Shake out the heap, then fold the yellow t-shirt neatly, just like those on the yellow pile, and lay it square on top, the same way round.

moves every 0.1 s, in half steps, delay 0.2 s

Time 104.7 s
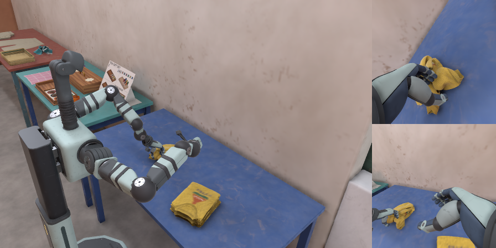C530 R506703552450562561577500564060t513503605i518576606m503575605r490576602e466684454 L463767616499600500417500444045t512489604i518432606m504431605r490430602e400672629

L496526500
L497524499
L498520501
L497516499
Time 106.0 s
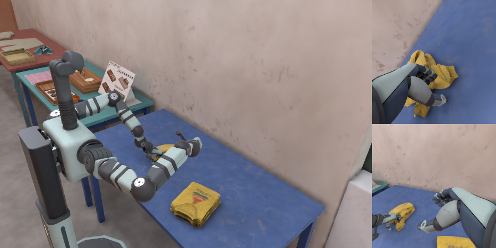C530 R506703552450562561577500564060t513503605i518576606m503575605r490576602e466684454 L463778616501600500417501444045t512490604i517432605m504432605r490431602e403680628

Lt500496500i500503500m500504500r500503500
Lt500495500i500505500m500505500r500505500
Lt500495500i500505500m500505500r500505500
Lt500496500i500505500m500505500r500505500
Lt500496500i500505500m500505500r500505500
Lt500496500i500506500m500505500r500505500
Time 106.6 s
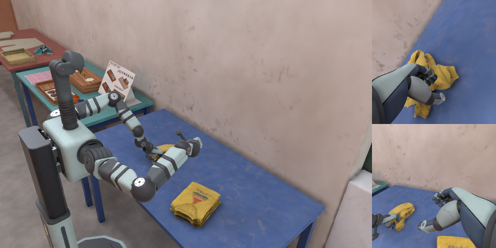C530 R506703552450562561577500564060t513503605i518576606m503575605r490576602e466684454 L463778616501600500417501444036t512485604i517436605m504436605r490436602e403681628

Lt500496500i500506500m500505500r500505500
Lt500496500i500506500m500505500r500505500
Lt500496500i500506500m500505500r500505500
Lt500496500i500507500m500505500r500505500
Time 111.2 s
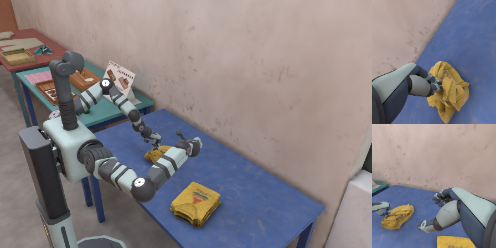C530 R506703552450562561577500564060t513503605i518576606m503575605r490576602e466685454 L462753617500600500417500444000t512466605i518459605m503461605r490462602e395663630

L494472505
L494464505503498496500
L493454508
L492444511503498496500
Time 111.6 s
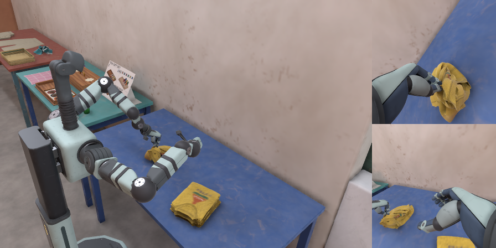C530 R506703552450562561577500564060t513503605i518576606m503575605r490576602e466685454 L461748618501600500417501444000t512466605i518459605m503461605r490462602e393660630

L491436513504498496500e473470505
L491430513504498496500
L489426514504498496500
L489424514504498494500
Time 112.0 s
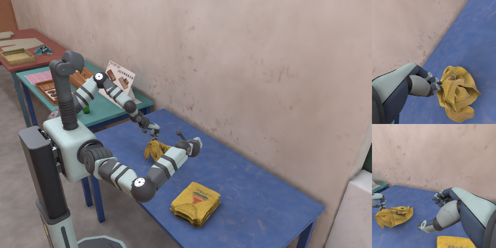C530 R506703552450562561577500564060t513503605i518576606m503575605r490576602e466685454 L460736621504600503418505443000t512466605i518459605m503461605r490462602e388654630

L490424516504498494500
L490424516504498496500
L490424516504498496500
L492424515504498494500
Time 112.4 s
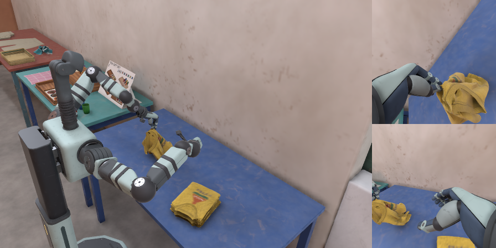C530 R506703552450562561577500564060t513503605i518576606m503575605r490576602e466685454 L459720624508599506419510442000t512466605i518459605m503461605r490462602e380645630

L492424515504498494500e470480497
L489424514504496494500
L488424517504496494500
L490424516505498493500
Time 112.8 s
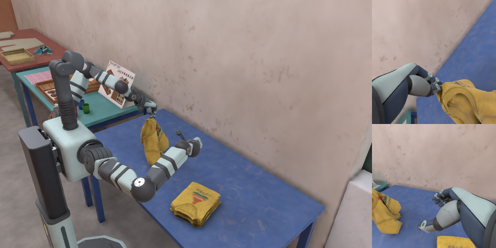C530 R506703552450562561577500564060t513503605i518576606m503575605r490576602e466685454 L457703627512599509420515441000t512466605i518459605m503461605r490462602e372639629

L490424516508498494500
L490426516506496495500
L490426516505496493500
L490426516505496493500
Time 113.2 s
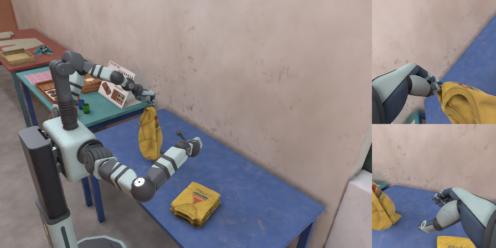C530 R506703552450562561577500564060t513503605i518576606m503575605r490576602e466685454 L456687631517598513423521440000t512466605i518459605m503461605r490462602e366634626

L488426517505496493500
L489428514507498492500e486490489
L489432514505498493500
L491442513504496494500
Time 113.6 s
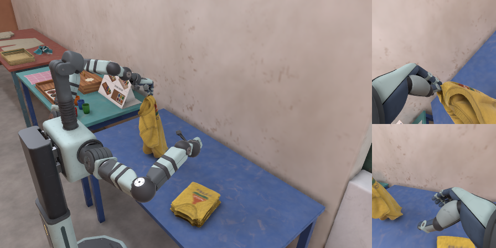C530 R506703552450562561577500564060t513503605i518576606m503575605r490576602e466685454 L454671635521596518426528439000t512466605i518459605m503461605r490462602e361630623

L493450513504496494500
L494460510504498496500
L494468505
L493480504501500497500
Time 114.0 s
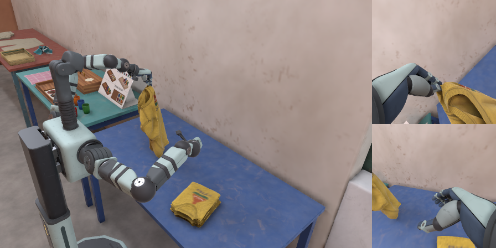C530 R506703552450562561577500564060t513503605i518576606m503575605r490576602e466685454 L453659637525595521428533439000t512466605i518459605m503461605r490462602e358628620

L495488503
L495494503502500499500
L496496502
hold
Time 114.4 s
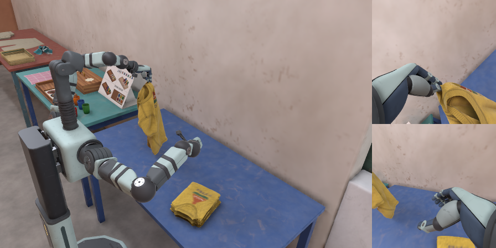C530 R506703552450562561577500564060t513503605i518576606m503575605r490576602e466685454 L453656638526594522428534439000t512466605i518459605m503461605r490462602e357627619

hold
hold
hold
hold
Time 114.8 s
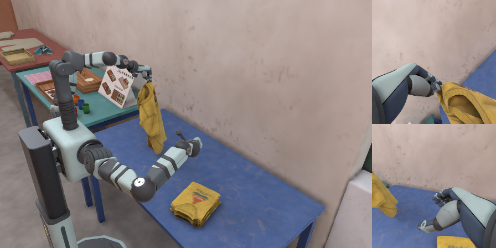C530 R506703552450562561577500564060t513503605i518576606m503575605r490576602e466685454 L453655638526594522428534439000t512465605i518459605m503461605r490462602e357627619

hold
hold
hold
hold
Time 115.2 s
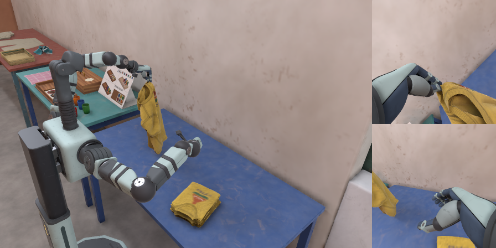C530 R506703552450562561577500564060t513503605i518576606m503575605r490576602e466685454 L453655638526594522428534439000t512465605i518459605m503461605r490462602e357627619

hold
hold
hold
hold
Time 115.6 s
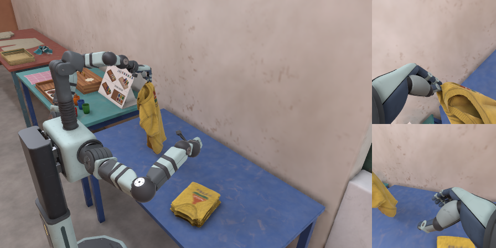C530 R506703552450562561577500564060t513503605i518576606m503575605r490576602e466685454 L453655638526594522428534439000t512465605i518459605m503461605r490462602e357627619

hold
hold
hold
hold
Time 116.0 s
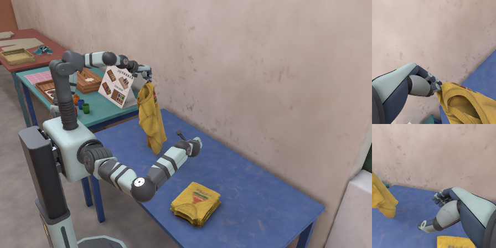C530 R506703552450562561577500564060t513503605i518576606m503575605r490576602e466685454 L453655638526594522428534439000t512465605i518459605m503461605r490462602e357627619

hold
hold
hold
hold
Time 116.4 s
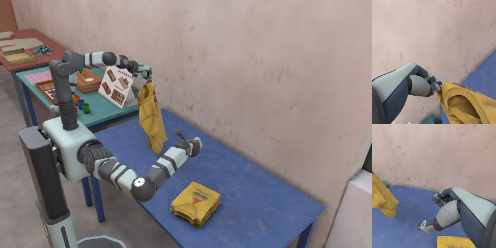C530 R506703552450562561577500564060t513503605i518576606m503575605r490576602e466685454 L453655638526594522428534439000t512465605i518459605m503461605r490462602e357627619

hold
hold
hold
hold
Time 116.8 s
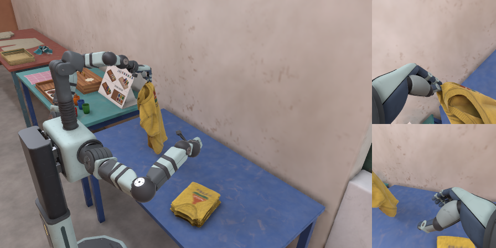C530 R506703552450562561577500564060t513503605i518576606m503575605r490576602e466685454 L453655638526594522428534439000t512465605i518459605m503461605r490462602e357627619

hold
hold
hold
hold
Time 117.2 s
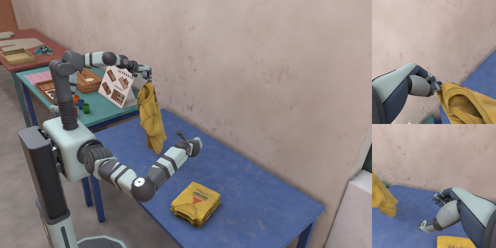C530 R506703552450562561577500564060t513503605i518576606m503575605r490576602e466685454 L453655638526594522428534439000t512465604i518459605m503461605r490462602e357627619

hold
R494496505t500497500i500502500m500503500r500502500
R488494513503500501500t500494500i500506500m500506500r500506500
R480492523505498502500t500491500i500509500m500509500r500509500
R472490534508498503500t500490499i500510499m500510500r500508500e505498506
R463486546511496504500t500492499m500508500r500507500e509500509
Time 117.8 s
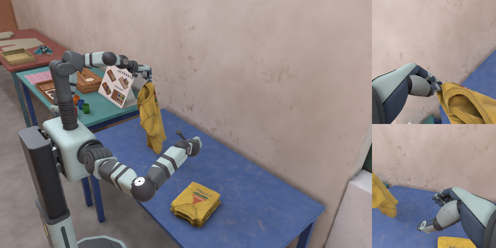C530 R505702553450561561577499564066t513500605i518579606m503578605r490579602e466684455 L453655638526594522428534439000t512465604i518459605m503461605r490462602e357627619

R456486556513496504500t500496499i500503499m500505500r500505500
R452488565516496505500
R448488566516496505500
R447490567516496505500
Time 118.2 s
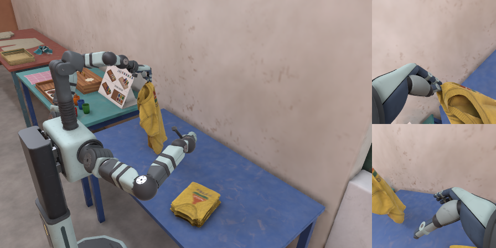C530 R498700563447555564575497566081t512490603i518588605m503589605r489589602e468683456 L453655638526594522428534439000t512465604i518458605m503461605r490462602e357627619

R447494567516496505500
R448496566517496507500
R447496565517496507500
R446498565518496504500
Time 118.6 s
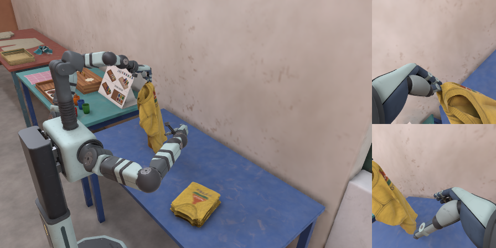C530 R487698578442545568574492567081t512490603i518589604m503590605r489590602e471678462 L453655638526594522428534439000t512465604i518458605m503461605r490462602e357627619

R446500565516496505500
R446502565511498504500
R446502565507498501500
R444504562
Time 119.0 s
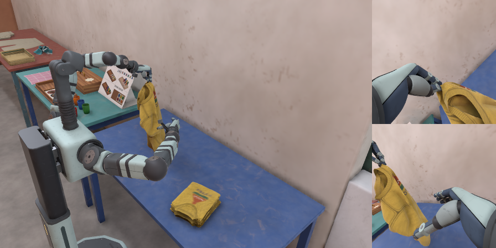C530 R476697593438534571572487568081t512490603i518589604m503590605r489590602e476673472 L453655638526594522428534439000t512465604i518458605m503461605r490462602e357627619

R446508557
R455510548
R464510536
R476506523
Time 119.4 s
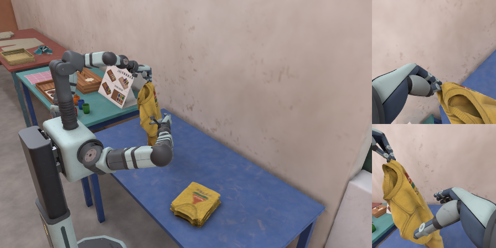C530 R465699606437531572571485569081t512490603i518589604m503590605r489590602e480669487 L453655638526594522428534439000t512465604i518458605m503461605r490462602e357627619

R484502513
R491500505
hold
R497498499
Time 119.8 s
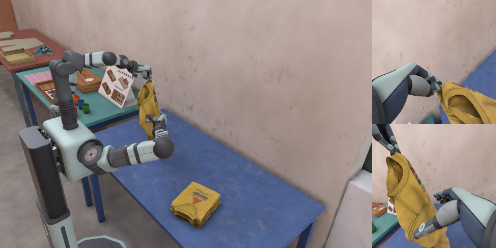C530 R460701612437531572571485569081t512490603i518589604m503590605r489590602e481667495 L453655638526594522428534439000t512465604i518458605m503461605r490462602e357627619

hold
hold
R495500503
R490502507
R482504513
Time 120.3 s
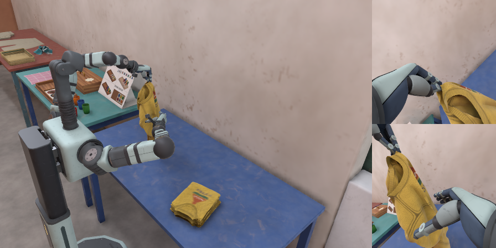C530 R460701612438531572571485569081t512490603i518589604m503590605r489590602e481667495 L453655638526594522428534439000t512465604i518458605m503461605r490462602e357627619

R474508520
R470510524
R467510528
R469510527
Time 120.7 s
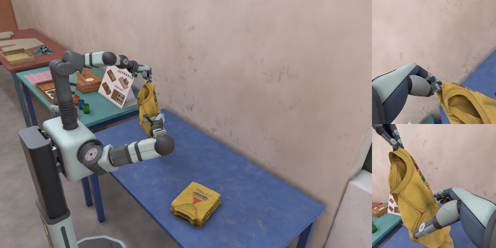C530 R456702616437531572571485569081t512490603i518589604m503590605r489590602e482667500 L453655638526594522428534439000t512465604i518458605m503461605r490462602e357627619

R473508522501500502500
R480504514
R487502509
hold
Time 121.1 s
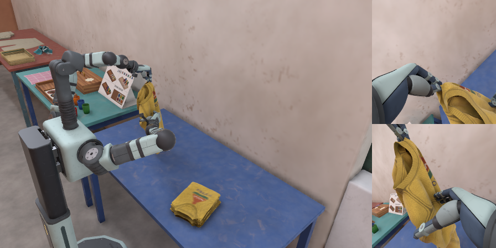C530 R450704621437530572571486569081t512490603i518589604m503590605r489590602e482667508 L453655639526594522428534439000t512465604i518458605m503461605r490462602e357627619

R497500499
hold
hold
hold
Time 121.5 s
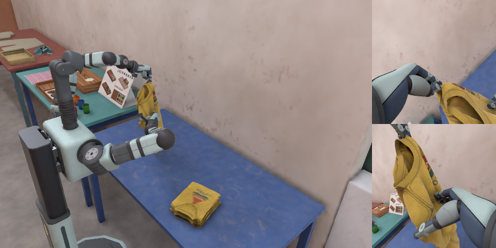C530 R449705622437530572571486569081t512490603i518589604m503590605r489590602e482667510 L453655638526594522428534439000t512465604i518458605m503461605r490462602e357627619

hold
hold
hold
hold
